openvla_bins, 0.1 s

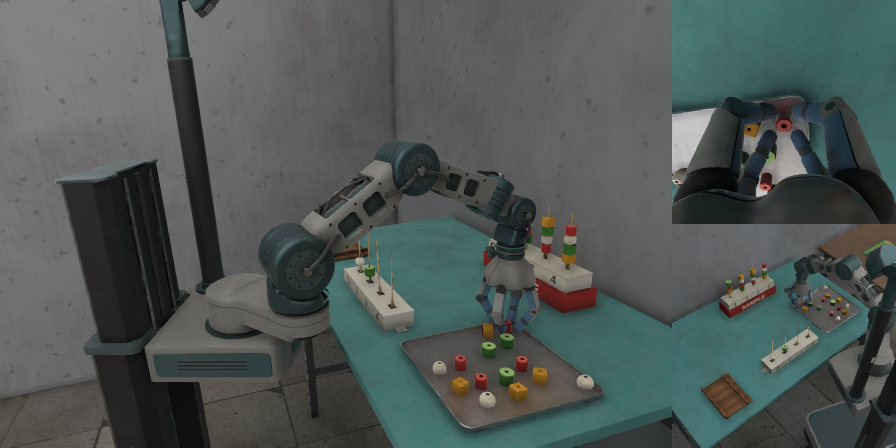R 392 221 1045, 6 95 29, 78 14 -62, 35, tips 0 -27 158, 27 0 158, 0 27 157, -28 0 157. Base. Camera 574, -6 -95 -29

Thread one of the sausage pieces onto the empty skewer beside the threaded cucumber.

128 128 128 128 128 128 53 128 130 128 126 128 128 128 127 128 129 128 128 128 128 128
